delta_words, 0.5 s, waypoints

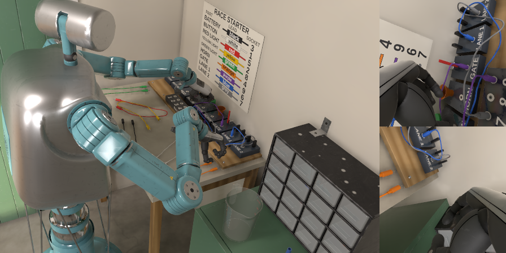R 175 860 1014, 26 91 -33, 79 0 61, 12, tips 18 28 107, 17 66 108, 6 44 75. L 129 851 1409, 2 93 37, -100 1 3, 12, tips 18 -28 106, 17 -66 108, 6 -43 74. Base. Camera 994, 5 58 82, 100 -9 0

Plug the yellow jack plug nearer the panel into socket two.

R right 0 open 1t500499500i500500500 L left 123 down 33 away 53 tipnear 34 ccw 17 tipright 4 open 1t500500500i499500500m500500500
